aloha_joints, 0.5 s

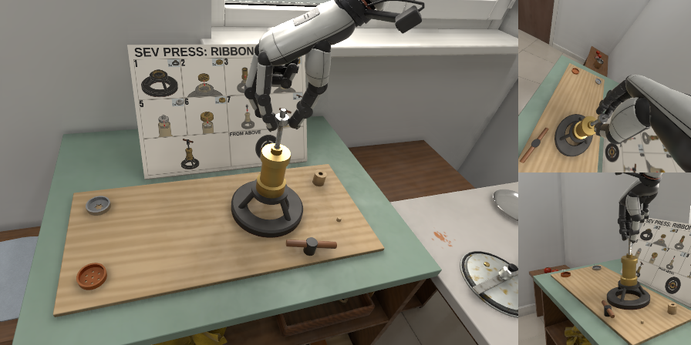R joints 22 51 48 9 96 -120, 762 -132 251, -1 1 -100, 45 89 0, 20, tips 22 42 177, 34 82 179, 9 84 178, -14 57 94, -30 55 85. Torso joints 531. Camera 343 163 559, 64 -40 -65, -46 -88 10
[0.377, 0.884, 0.835, 0.148, 1.679, -2.091, 0.15, 0.022, 0.042, 0.177, 0.034, 0.082, 0.179, 0.009, 0.084, 0.178, -0.014, 0.057, 0.094, -0.030, 0.055, 0.085, 0.531]

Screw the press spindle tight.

[0.379, 0.799, 0.983, 0.229, 1.497, -1.932, 0.02, 0.023, 0.056, 0.173, 0.032, 0.076, 0.176, 0.008, 0.075, 0.175, -0.014, 0.057, 0.087, -0.029, 0.057, 0.078, 0.531]
